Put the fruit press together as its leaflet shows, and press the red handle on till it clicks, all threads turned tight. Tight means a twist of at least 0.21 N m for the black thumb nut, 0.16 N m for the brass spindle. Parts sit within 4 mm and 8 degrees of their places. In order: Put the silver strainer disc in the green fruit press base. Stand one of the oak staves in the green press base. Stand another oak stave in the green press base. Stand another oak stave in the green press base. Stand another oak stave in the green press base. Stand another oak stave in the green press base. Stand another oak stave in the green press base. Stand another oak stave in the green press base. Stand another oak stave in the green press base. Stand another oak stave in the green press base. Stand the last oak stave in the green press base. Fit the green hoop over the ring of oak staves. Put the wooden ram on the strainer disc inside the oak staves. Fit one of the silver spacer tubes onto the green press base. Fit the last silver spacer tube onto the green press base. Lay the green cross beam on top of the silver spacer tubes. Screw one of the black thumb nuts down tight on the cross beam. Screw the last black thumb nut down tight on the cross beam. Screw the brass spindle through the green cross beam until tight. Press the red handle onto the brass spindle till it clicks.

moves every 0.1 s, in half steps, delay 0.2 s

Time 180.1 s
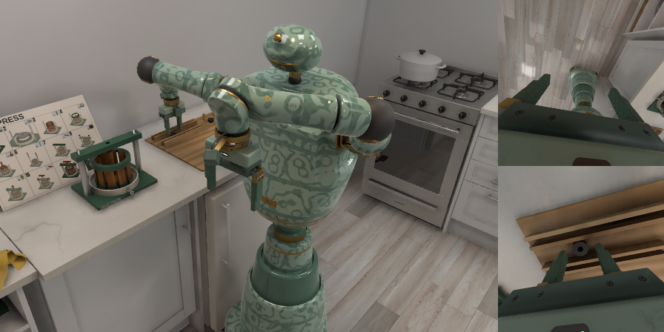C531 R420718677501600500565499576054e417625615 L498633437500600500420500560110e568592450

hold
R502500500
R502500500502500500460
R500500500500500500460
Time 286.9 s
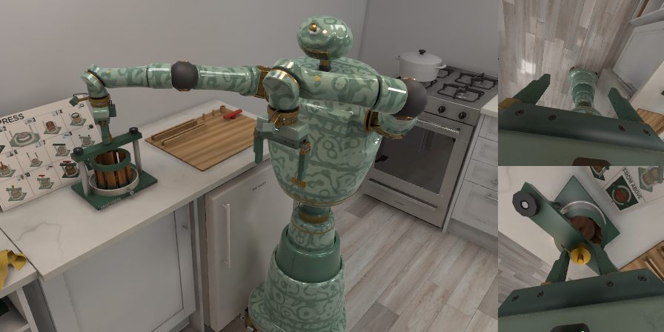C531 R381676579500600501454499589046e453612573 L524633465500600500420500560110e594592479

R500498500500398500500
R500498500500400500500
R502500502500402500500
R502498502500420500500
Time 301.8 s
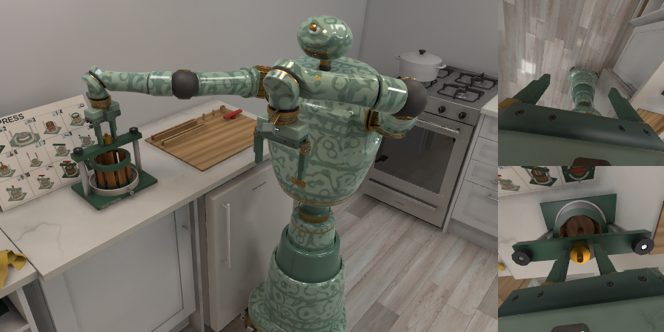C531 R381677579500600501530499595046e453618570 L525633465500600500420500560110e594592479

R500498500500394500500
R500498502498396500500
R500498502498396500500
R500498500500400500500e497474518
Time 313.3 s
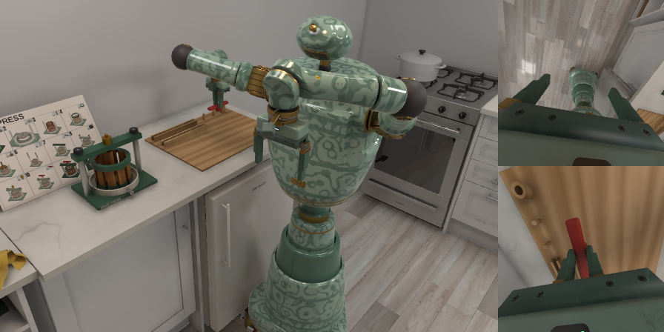C531 R463695699500600502576501435021e441618636 L524633466500600500420500560110e594592479

R444472412
R442472412
R442472412
R442472412
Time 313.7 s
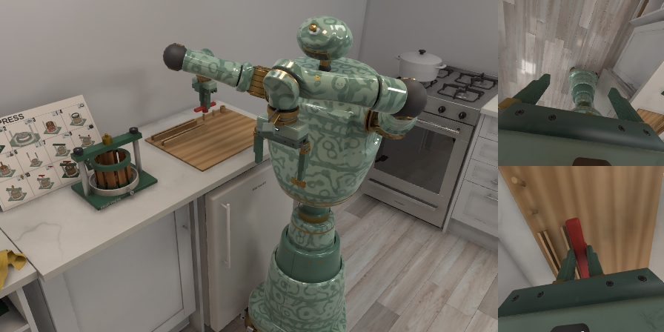C531 R452690683500600502575501434021e439613613 L525633466500600500420500560110e594592479

R442472412
R442472412
R442472412
R440472413
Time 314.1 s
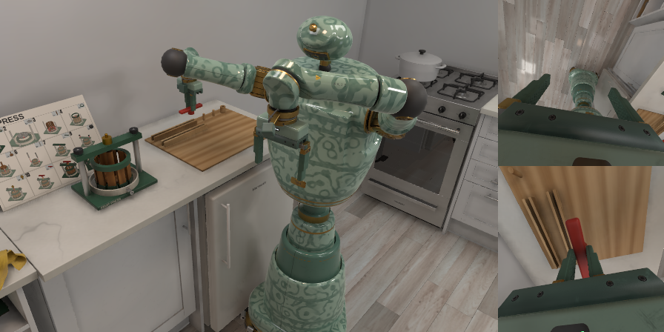C531 R439684663500600502575501434021e443612592 L524633465500600500420500560110e594592479

R440472413498500500500
R442472412
R442472414e534494448
R442470414
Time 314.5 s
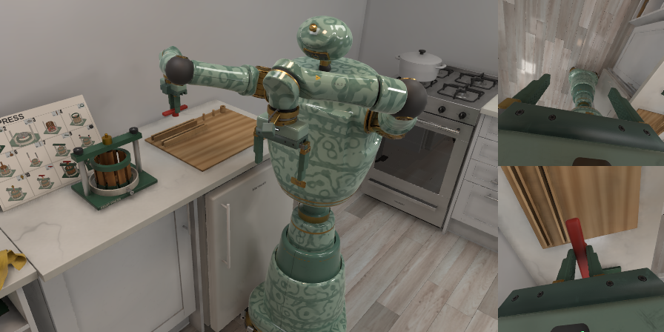C531 R425678644500600502575501434021e451613576 L524633465500600500420500560110e594592479

R442470412
R442472412
R442472414
R442472416
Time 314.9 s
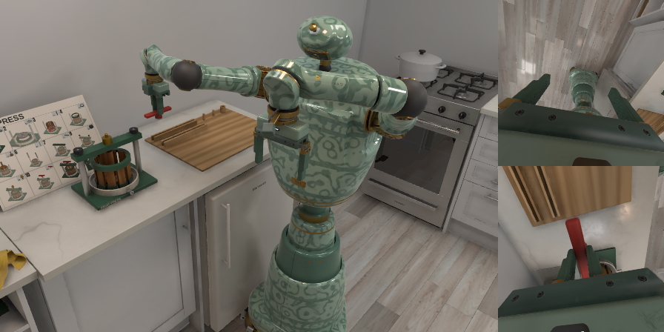C531 R412671625500600502575501434021e457613567 L525633465500600500420500560110e594592479

R442472414
R442470414
R442470414
R440472415e492496510
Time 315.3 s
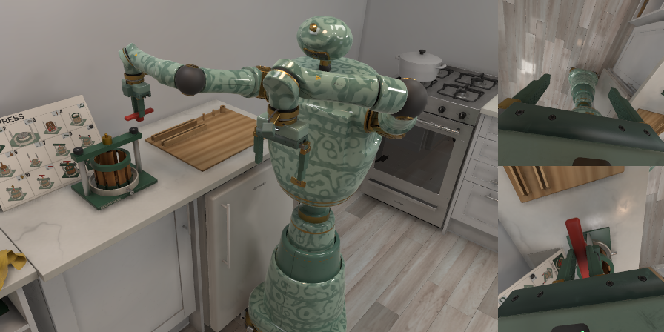C531 R398664603500600502575501434021e459615564 L525633465500600500420500560110e594592479

R440472415498502502500
R442474416
R447482424
R464502448
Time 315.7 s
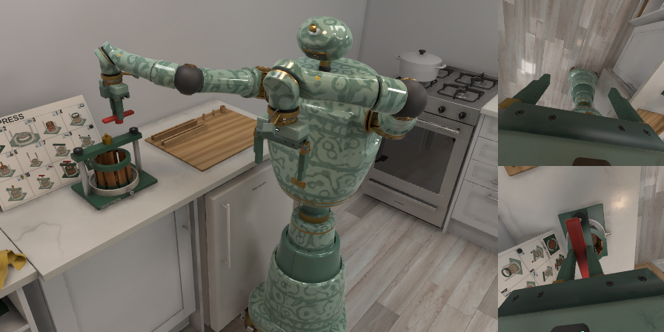C531 R386660587500600502574501433021e456615567 L524633465500600500420500560110e594592479

R481520473
R492516490
hold
R500498502
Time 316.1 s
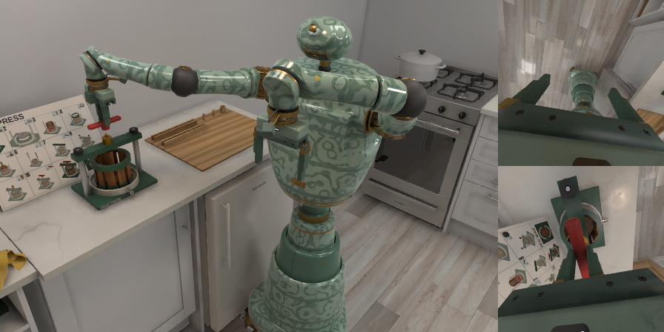C531 R381662579499600501575501433021e453619570 L524633465500600500420500560110e594592479

hold
R500500502
R500510500500500498500
R502520500
R502524500
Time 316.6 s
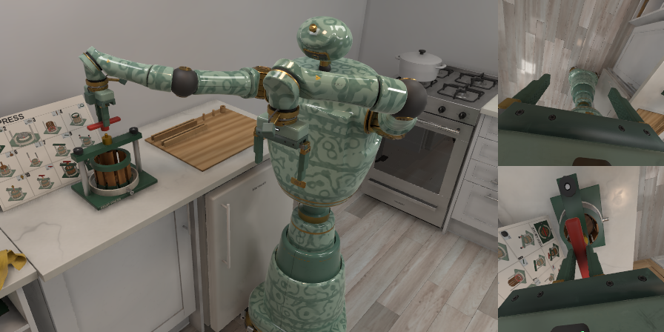C531 R381662579499600501574501433021e452619571 L524633465500600500420500560110e594592479

R500522500
R500522502
R500520502
R502512502
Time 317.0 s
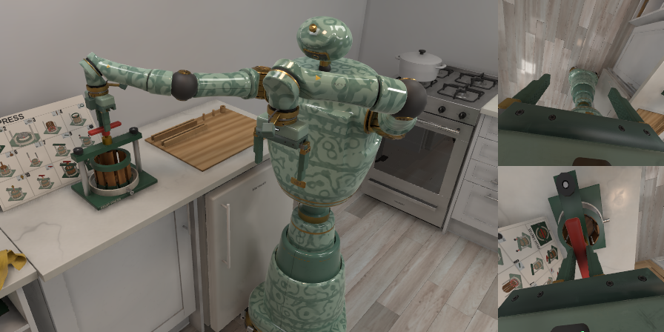C531 R381667579500600501575501433021e452622570 L525633465500600500420500560110e594592479

hold
R500504500
hold
hold
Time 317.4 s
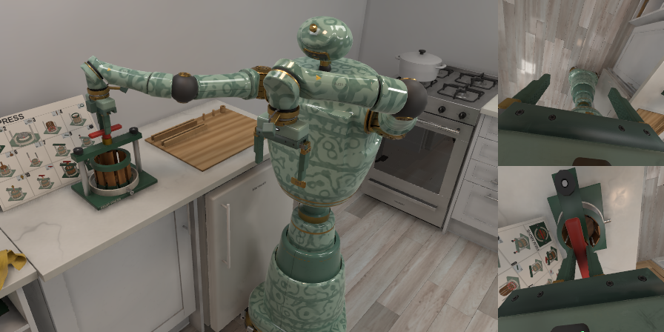C531 R381669579500600501575501433021e452623570 L525633465500600500420500560110e594592479

R500510500
R500516502
R500522502
R500526502
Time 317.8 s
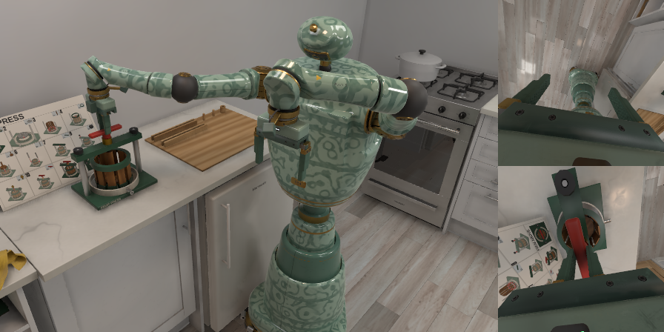C531 R381669579500600501575501433021e452623570 L525633465500600500420500560110e594592479

R500526502
hold
R502518502
R502510502
R502502502
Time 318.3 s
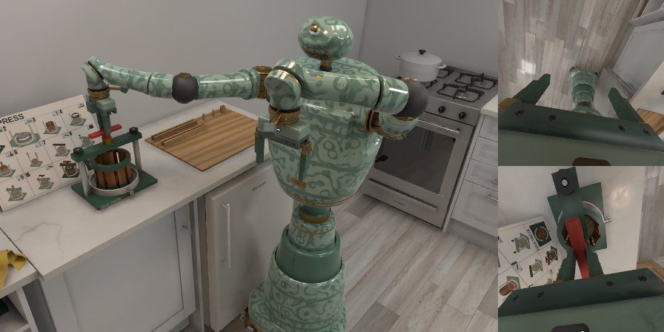C531 R381669579499600501575501433021e452624569 L525633465500600500420500560110e594592479

R502494502
hold
hold
hold
R502494502500500500521
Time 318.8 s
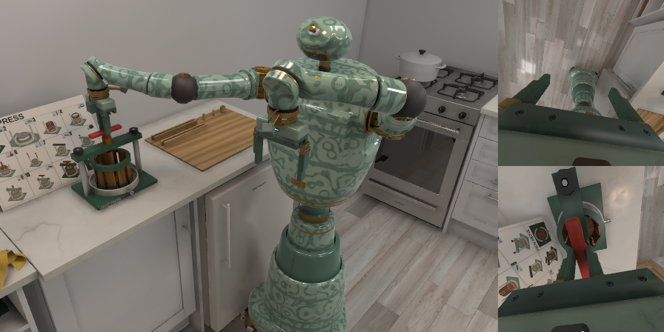C531 R381669579500600501575501433021e452623569 L524633465500600500420500560110e594592479

hold
hold
hold
R500490500
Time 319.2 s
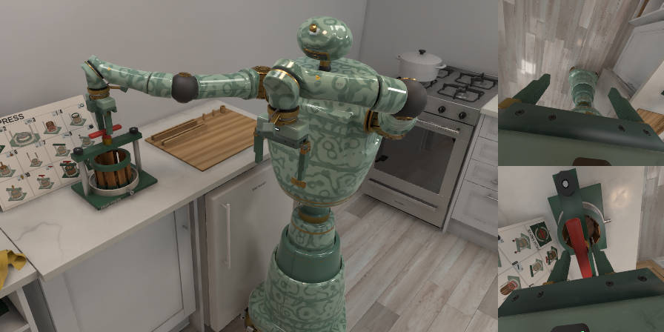C531 R381669579500600501575501433042e452623569 L525633466500600500420500560110e594592479

R500472500
R502448502
R502422502
R502420502
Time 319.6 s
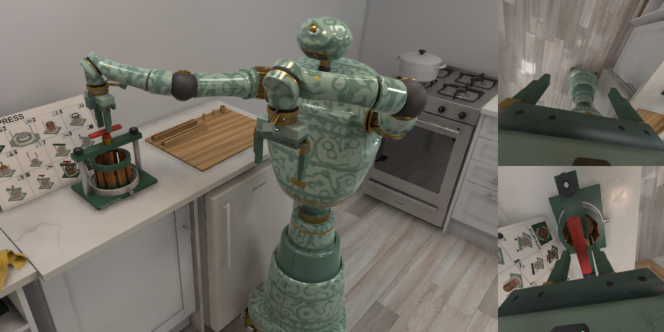C531 R381660579500600501575501433042e452619571 L524633465500600500420500560110e594592479

R502438500
R500464500
R500486500
R500496502
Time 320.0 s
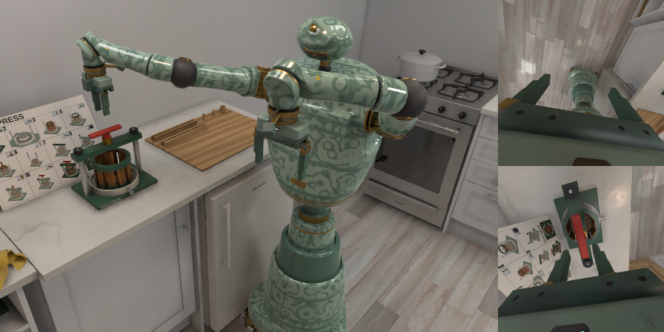C531 R381649579500600501574501433042e451612575 L525633465500600500420500560110e594592479

hold
hold
hold
hold
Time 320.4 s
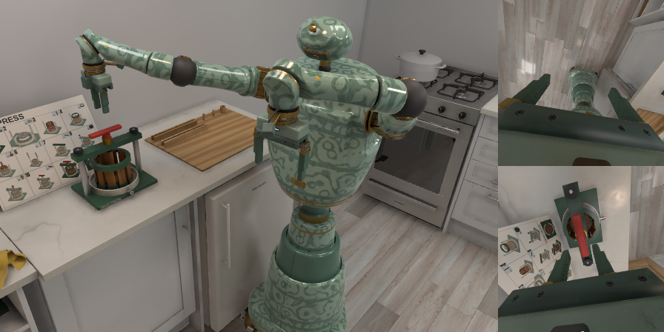C531 R381649579500600501575501433042e451612576 L525633465500600500420500560110e594592479

hold
hold
hold
hold
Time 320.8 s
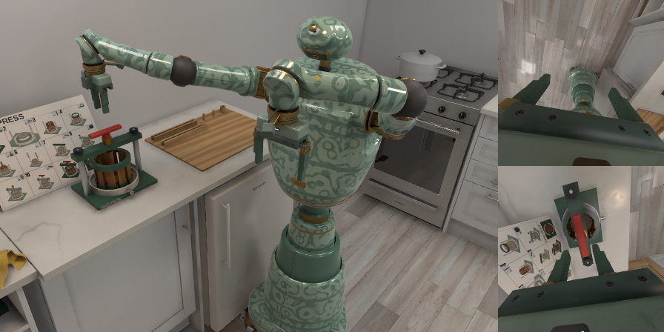C531 R381649579500600501575501433042e451612576 L524633465500600500420500560110e594592479

done
